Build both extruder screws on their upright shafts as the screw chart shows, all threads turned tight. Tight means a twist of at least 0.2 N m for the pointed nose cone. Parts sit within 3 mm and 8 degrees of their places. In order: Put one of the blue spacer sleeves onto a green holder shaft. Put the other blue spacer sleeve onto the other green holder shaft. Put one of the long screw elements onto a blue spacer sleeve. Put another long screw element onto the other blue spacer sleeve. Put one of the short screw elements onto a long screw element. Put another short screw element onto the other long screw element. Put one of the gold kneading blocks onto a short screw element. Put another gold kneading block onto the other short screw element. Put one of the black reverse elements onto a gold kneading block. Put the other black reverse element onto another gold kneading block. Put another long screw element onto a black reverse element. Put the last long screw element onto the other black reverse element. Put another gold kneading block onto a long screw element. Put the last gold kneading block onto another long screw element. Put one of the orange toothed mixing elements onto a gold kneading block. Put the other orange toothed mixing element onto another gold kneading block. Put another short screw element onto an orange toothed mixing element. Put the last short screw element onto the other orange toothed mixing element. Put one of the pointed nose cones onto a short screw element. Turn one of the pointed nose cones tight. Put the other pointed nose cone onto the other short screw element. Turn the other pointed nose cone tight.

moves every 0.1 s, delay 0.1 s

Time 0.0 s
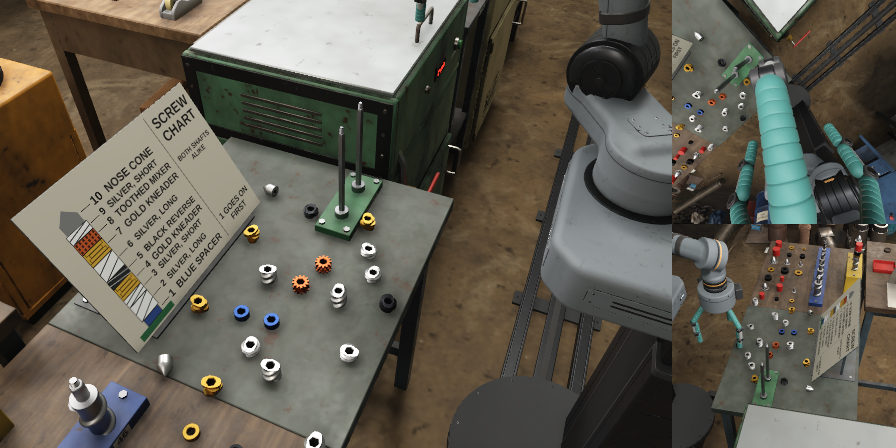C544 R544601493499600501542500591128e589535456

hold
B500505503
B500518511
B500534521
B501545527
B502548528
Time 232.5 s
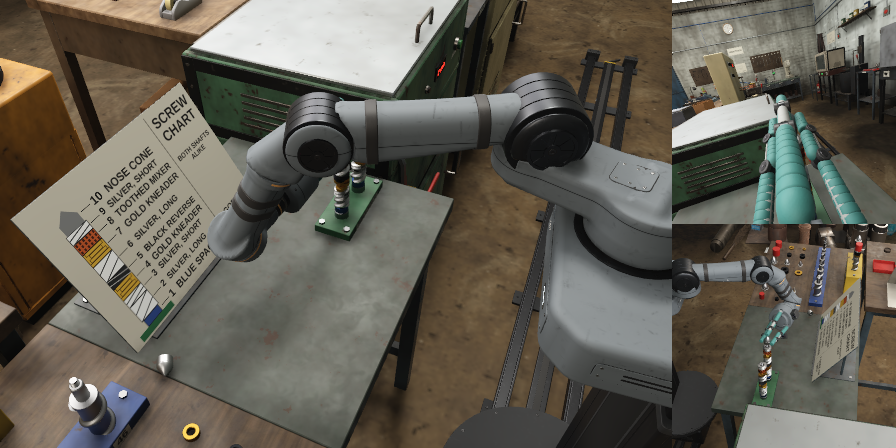C544 R503641468555479581566451442032e496609407

hold
R500501500
hold
R500501500
R500501500
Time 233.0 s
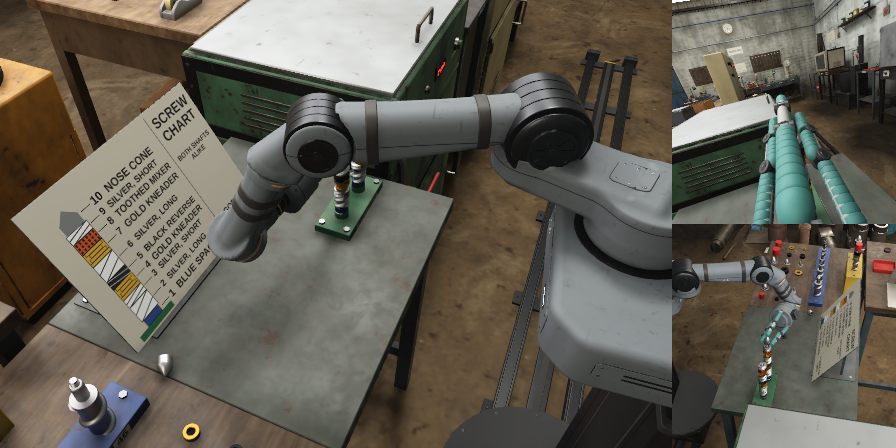C544 R503642468555479581566451442032e496609407

hold
R500501500
hold
R500501500
R500501500
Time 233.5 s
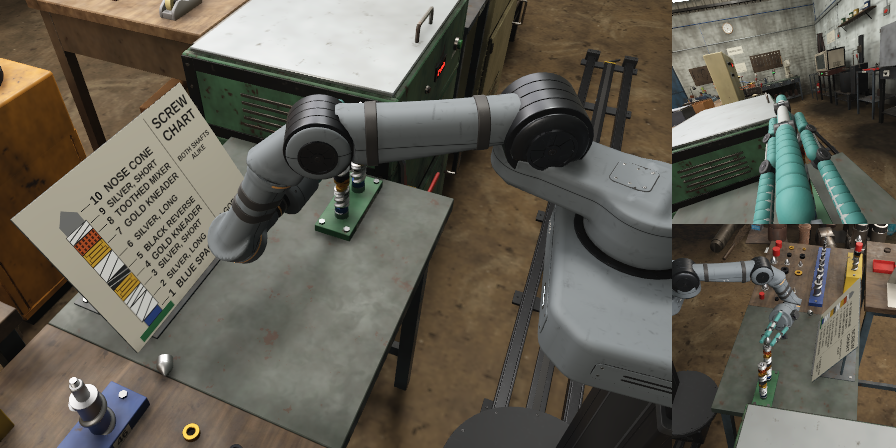C544 R503642468555479581566451442032e496610407

R501501500
R500501500
R500501500
R500501500
R500501500
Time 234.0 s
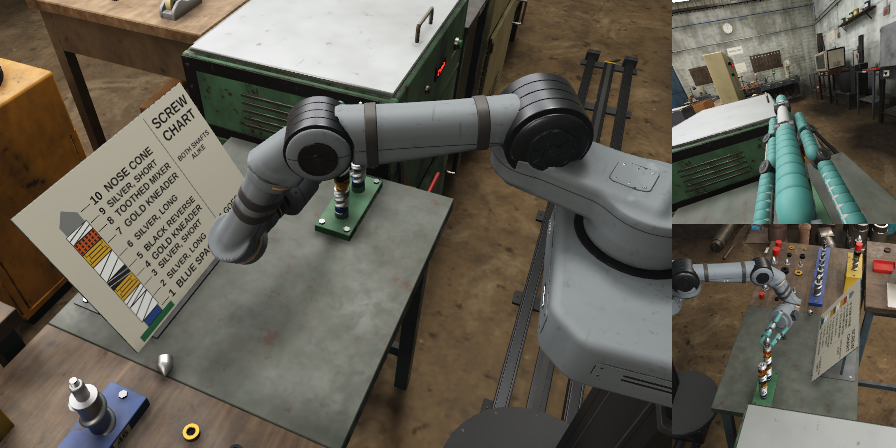C544 R503643468555479581566451442032e496611407

R500501500
R500501500
R500501500
R500501500
hold
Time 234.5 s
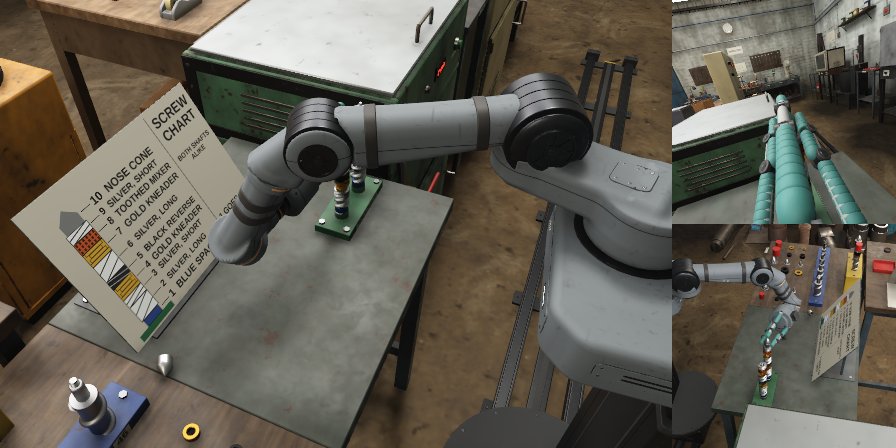C544 R503644468555479581566451442032e496611407

hold
hold
R500501500
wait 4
R500501501
hold
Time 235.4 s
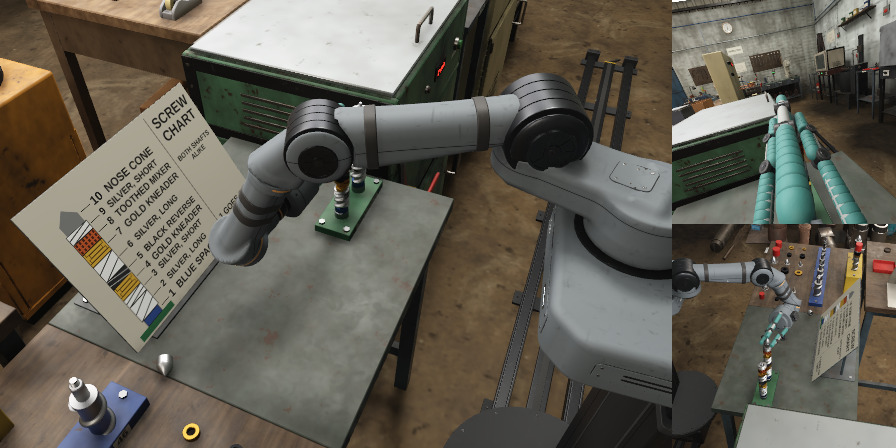C544 R503644468555479581566451442032e496612407

R499501501
hold
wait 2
R499501500
hold
hold
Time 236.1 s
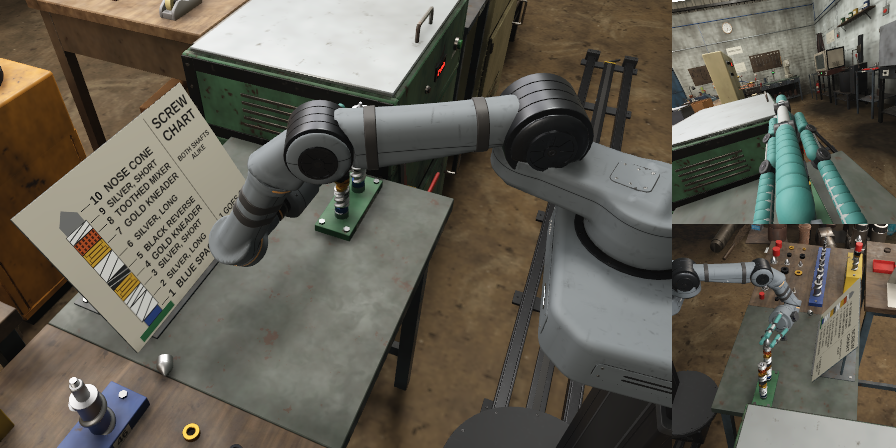C544 R503645468555479581565451442032e496612407

hold
hold
R499501501
hold
R499501501
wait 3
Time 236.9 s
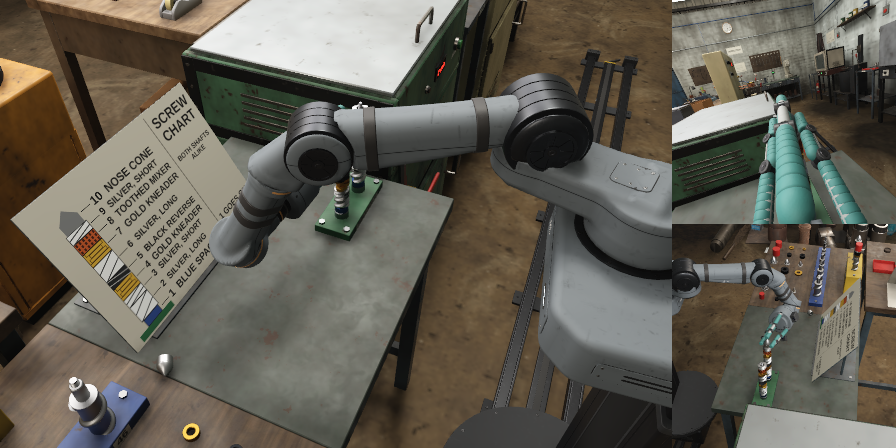C544 R503645468555479581565451442032e496613407

R499499501
hold
R499499501
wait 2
R499499501
Re495495498
hold
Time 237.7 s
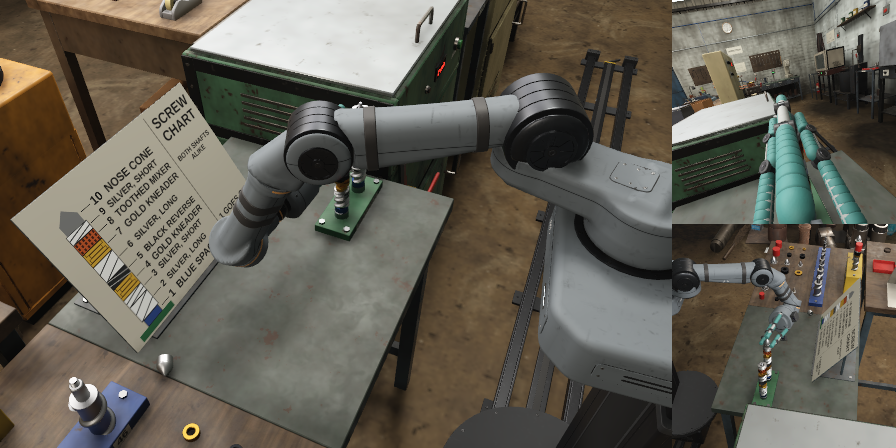C544 R503645468556479581565451442032e496612407

R499499500
hold
hold
hold
hold
R500501501
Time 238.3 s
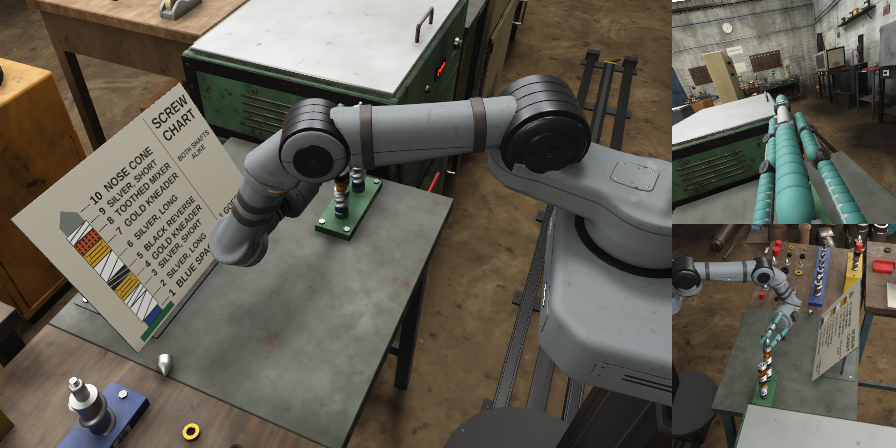C544 R503644468555479581566451442032e495611406

hold
R499502501
hold
hold
hold
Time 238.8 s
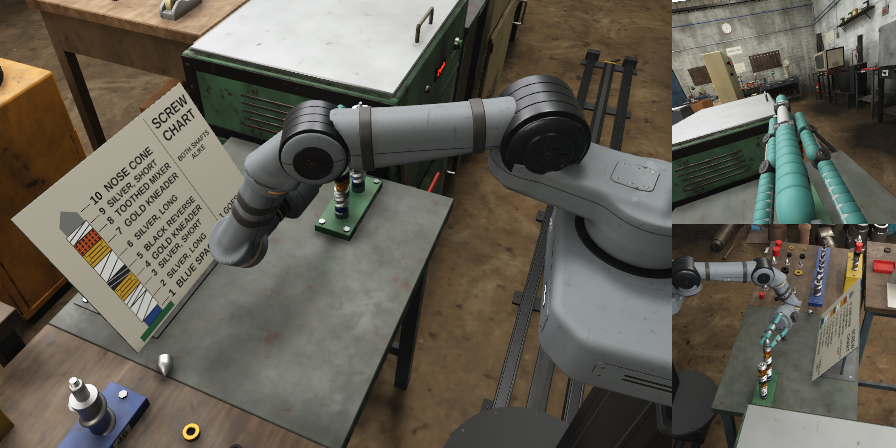C544 R503645468556479580565451442032e495612406

R499501501
hold
R499501501
R499501501
hold
hold
R499502501
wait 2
R500501500
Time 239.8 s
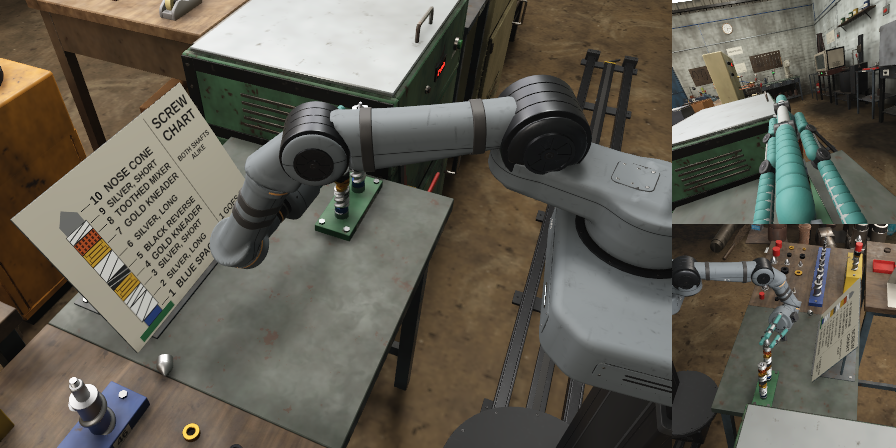C544 R504645468555479580566452442032e495612406

hold
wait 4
R501502500
R500502499
R499501499
hold
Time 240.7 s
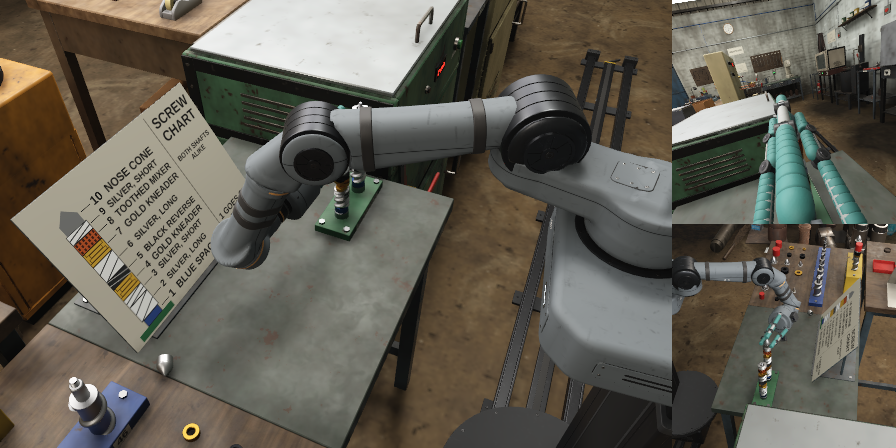C544 R504645468555479581566452442032e495612406

R499501500
hold
R498501501
hold
R499502501
R500501502
